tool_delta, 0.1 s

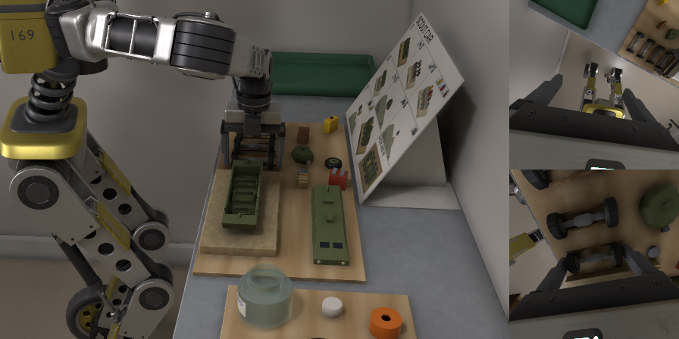R 5 634 1150, -1 100 0, 100 1 -6, 99. L -112 321 1489, 0 100 0, 16 0 -99, 110. Base. Camera 662, 1 50 87, 100 -1 0

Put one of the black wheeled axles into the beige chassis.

R500500500500500499483
